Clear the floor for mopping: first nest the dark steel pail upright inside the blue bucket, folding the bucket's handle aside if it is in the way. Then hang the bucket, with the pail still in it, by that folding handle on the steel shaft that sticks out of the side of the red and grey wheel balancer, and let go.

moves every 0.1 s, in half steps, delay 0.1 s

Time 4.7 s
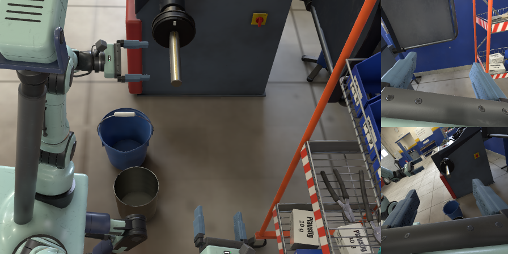C554 R533770384495507600595531503094e467738329 L485774509599507513509540409094e431721446

hold
L500500502
L500504508500498500500
L498512521498496502500
L498520537497494505500
L497532554496490509500
L495544571496488511500
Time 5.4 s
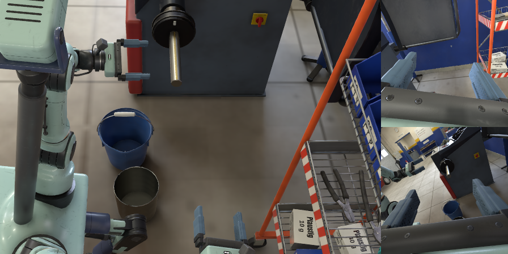C554 R533770384495507600595531503094e467738329 L485776513599508515510539409094e432721448

L494558583495486513500
L490572596493484516500
L486588607492482520500
L484606614493480524500
L480624617491478526500
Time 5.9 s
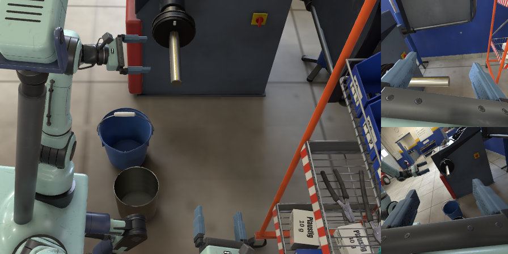C554 R533770384495507600595531503094e467738329 L483790531595520524516537408094e434723464

L476640616490478531500
L471656611489480533500
L465672604490482537500
L461686594488482539500e525584615
L457696583489484541500
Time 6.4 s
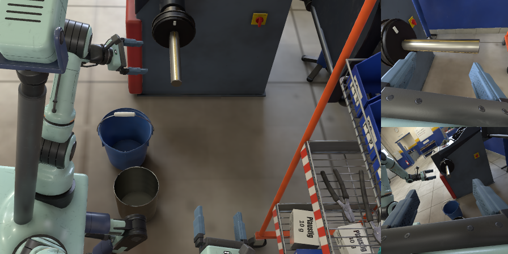C554 R533770384495507600595531503094e467738329 L478820554584542534520534408094e436733488

L454702569489486543500
L450702554489490543500
L447700540489492543500
L446694526489494543500
L446686514489496541500
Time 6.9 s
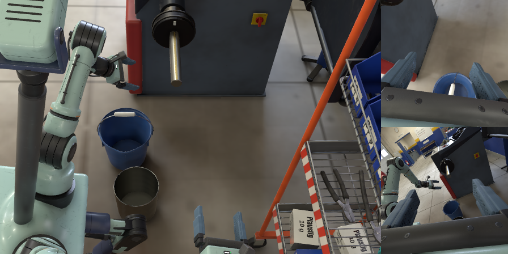C554 R533770384495507600595531503094e467738329 L468860567566567536518532407094e442754509

L447674501488498539500
L449658493490500537500
L452640488491502535500
L456620485494502530500
L464600483495502524500
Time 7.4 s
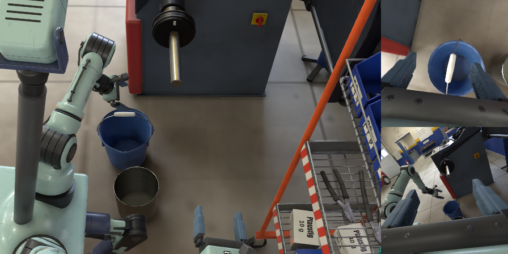C554 R533770384495507600595531503094e467738329 L458894567545584530510529405094e446776519

L470580484496502519500
L477558487497502515500
L486538491
L493518495499500504500
hold
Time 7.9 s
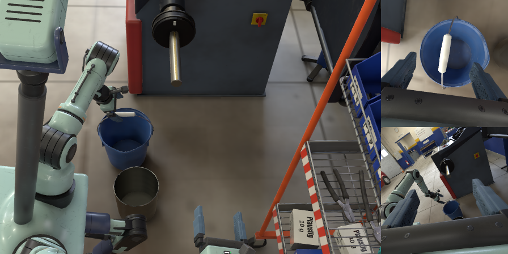C554 R533770384495507600595531503094e467738329 L453908564536589528505528404094e448787521

hold
L500500500
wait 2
L508522507500500500472
L515544513
L523566520
L525574523
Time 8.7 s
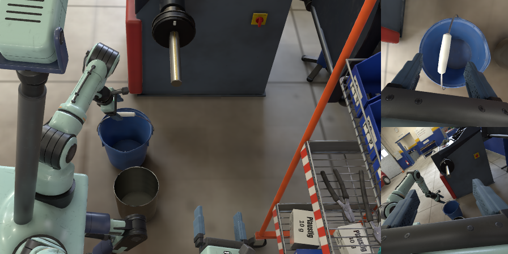C554 R533770384495507600595531503094e467738329 L453909564535589527505527404074e448790522

L527576523500498500500
L528576514
L522562487502500498500
L517548457503502495500
L512536432504502491500
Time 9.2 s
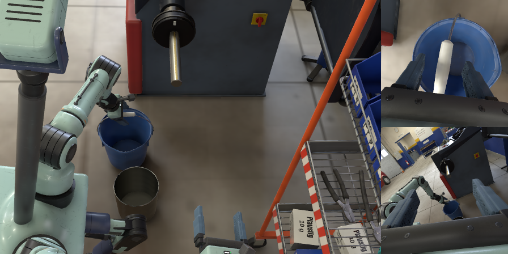C554 R533770384495507600595531503094e467738329 L459926568535589527506527404066e449805522

L509534420504502491500
L507540421506502489500
L506544423506504490500
L504546425506504489500
L507540427506504489500
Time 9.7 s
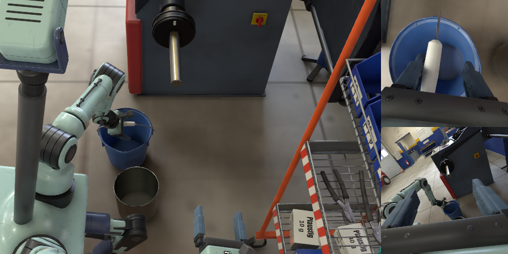C554 R533770384495507600595531503094e467738329 L461934553542586529506530405066e452812520

L506528433506504489500
L505516446504504491500
L503506465
hold
hold
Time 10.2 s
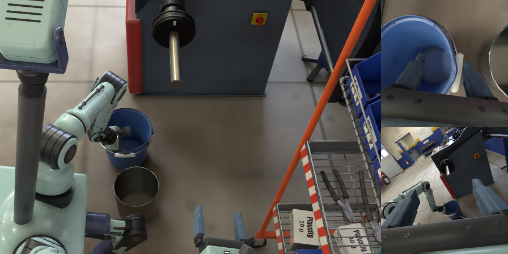C554 R533770384495507600595531503094e467738329 L462939541548582531505533406066e453819518

hold
hold
L494478483498500498500
L490458463493498495500
L490454426482496492500
L498468396471494488500
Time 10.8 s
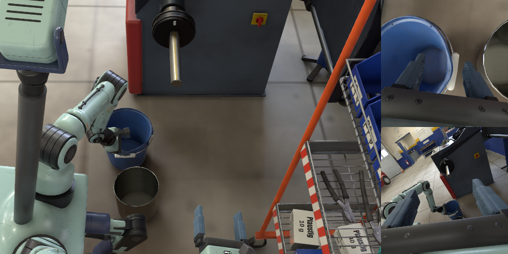C554 R533770384495507600595531503094e467738329 L461937538549582530506532405066e453817519

L506492370464496487500
L510506359463500490500
L512518356468510495500
L511526354474518502500
L512532356483528508500
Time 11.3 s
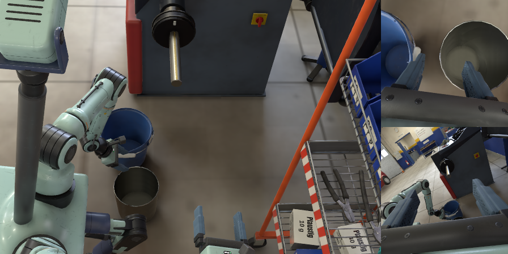C554 R533770384495507600595531503094e467738329 L462934514554583513508510401066e453815519

L510534359488534513500
L509534371493538514500
L506532388497536513500
L504526413498530511500
L503520438500524508500
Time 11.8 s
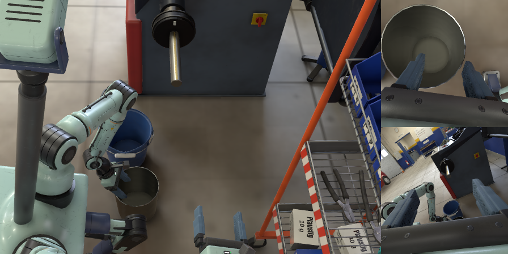C554 R533770384495507600595531503094e467738329 L464941486549587494486501401066e463824512

L500512463
L501506484501508504500
L499502494500502502500
L500500498
hold
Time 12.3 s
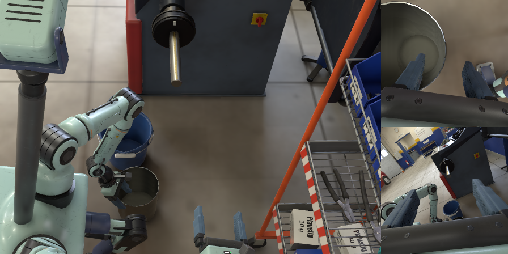C554 R533770384495507600595531503094e467738329 L464943478544589489475500403066e467826507

hold
L508520498
L514540497
L521558495
L523564495
L523566493
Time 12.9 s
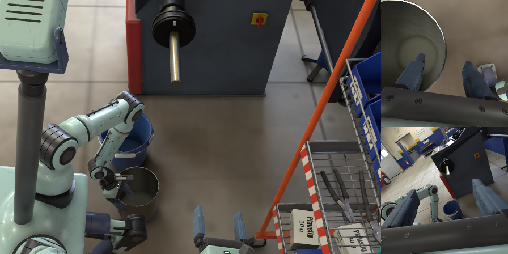C554 R533770384495507600595531503094e467738329 L466948477544589489475500403066e467830506

L523566493
L519558494
L516548497
L510530498
hold
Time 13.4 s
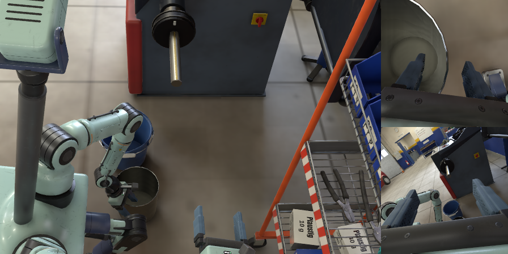C554 R533770384495507600595531503094e467738329 L470961476544589489475500403066e466839501

hold
hold
hold
L500498500500500500460
L500498500500500500460
L500498500500500500460
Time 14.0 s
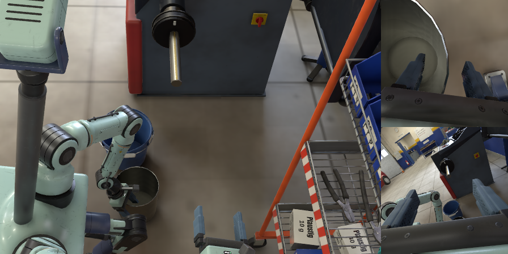C554 R533770384495507600595531503094e467738329 L471963476544589489475500403055e466841500

L500498502500500500474
L500496502
L502492498
L500468500500500502500
L499440504504500501500
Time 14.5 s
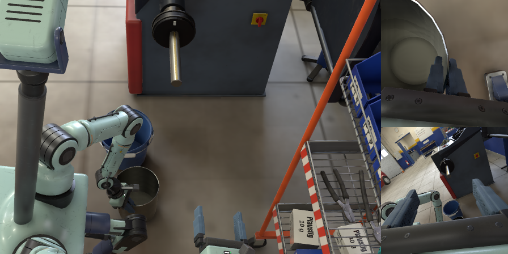C554 R533770384495507600595531503094e467738329 L471962476545589490476501403011e467840500

L498406509508500500500
L499382515510500500500
L504362526514500499500
L504356526512500499500
L504354528508498498500
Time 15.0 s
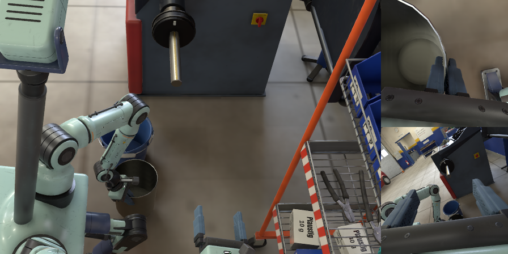C554 R533770384495507600595531503094e467738329 L471944478543590494476505403010e473825503

L503356532508496498500
L504358538506494499500e490354519
L505362550506492499500e475350516
L502376573503486497500e459352517
L498394595503480497500e450362513
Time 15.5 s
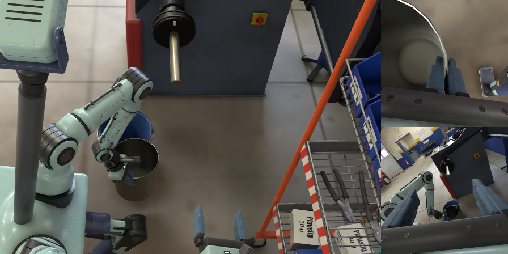C554 R533770384495507600595531503094e467738329 L472915485543590498479508403010e474796507

L495420620504470499500e443392510
L495444636506466499500e441422513
L493470647506462499500e450452515
L492486653506460499500e455476518
L492494653506460501500e457490520
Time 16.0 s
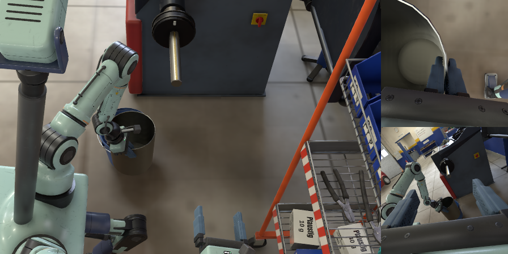C554 R533770384495507600595531503094e467738329 L471900508543590506498508400010e462774511

L492496651506460501500
L491496645506462501500
L490496635506464501500
L491498610506470501500
L494496585506478501500
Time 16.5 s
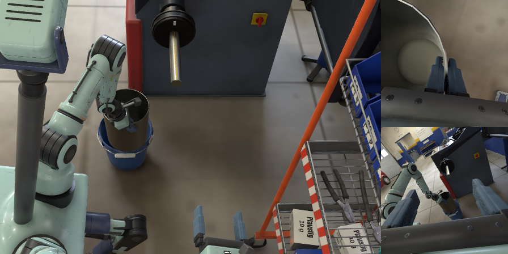C554 R533770384495507600595531503094e467738329 L469900537540590518525508404010e454773515

L497496550
L497496525
L498496509502498502500
L498496502504498501500
hold
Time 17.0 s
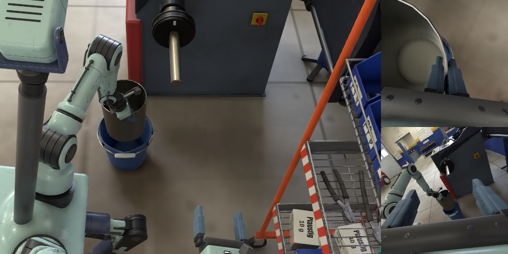C554 R533770384495507600595531503094e467738329 L469900548538590523534509407010e451775517

hold
hold
L498496502505502503500
L498496502
hold
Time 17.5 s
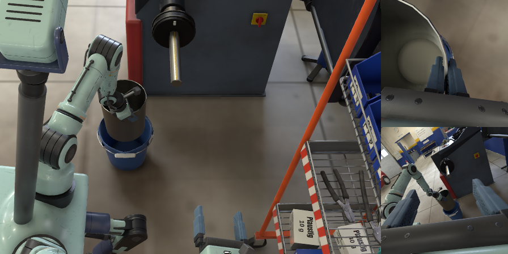C554 R533770384495507600595531503094e467738329 L469900548538590524535510407010e452775516

hold
L500526502
L500556502
L500592502
L498608502
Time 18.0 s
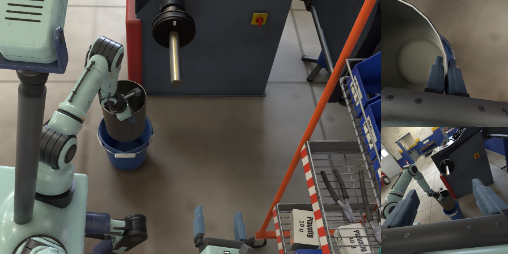C554 R533770384495507600595531503094e467738329 L469902549537590524534511407010e453778517

L499618504502498502500
L499620504
L499622504
L499622504e486620501
L497620505e479622496
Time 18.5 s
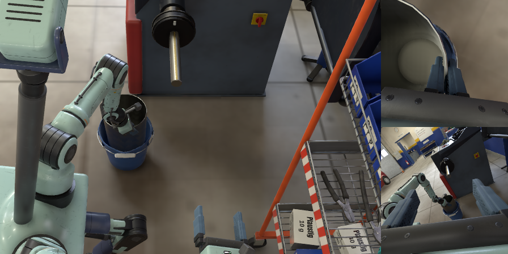C554 R533770384495507600595531503094e467738329 L469925549538590524535510407010e454802520

L497616505503498503500e474618491
L499600504e484606483
L498582502e488590480
L498562502502500502500e490570482
L500548502e492558483
